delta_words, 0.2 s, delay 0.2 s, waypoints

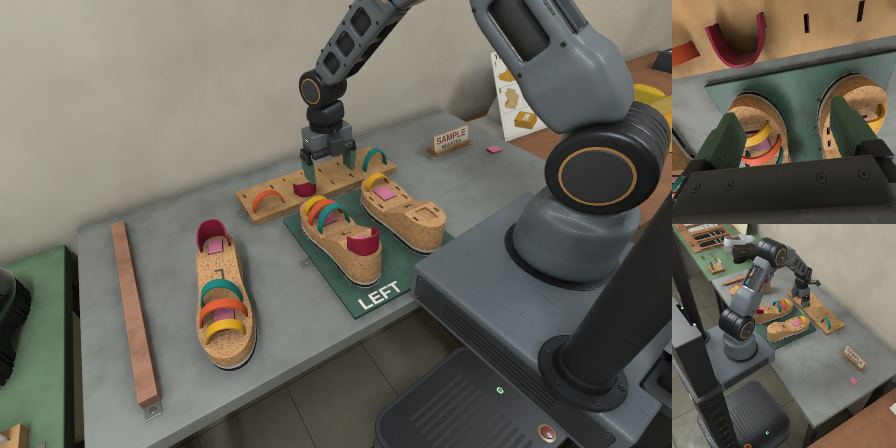R -37 445 702, 1 100 -1, 87 0 50, 90. Base. Camera 555, -3 66 75, 100 5 0

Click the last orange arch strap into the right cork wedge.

R left 55 down 11 near 4 tipaway 0 B500500500
